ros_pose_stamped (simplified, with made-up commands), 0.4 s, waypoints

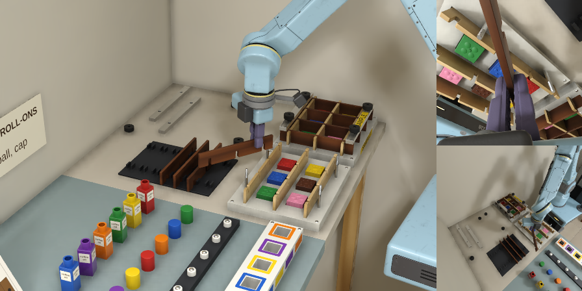R 506 150 119, 0 0 -100, 87 -49 0, 5. Camera -123 1366 855, 45 -75 -48, -86 -52 1
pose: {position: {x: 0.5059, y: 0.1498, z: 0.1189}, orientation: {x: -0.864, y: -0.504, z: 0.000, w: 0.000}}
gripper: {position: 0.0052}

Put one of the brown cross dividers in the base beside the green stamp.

pose: {position: {x: 0.4266, y: 0.1866, z: 0.1158}, orientation: {x: -0.966, y: -0.259, z: 0.002, w: 0.002}}
gripper: {position: 0.0000}
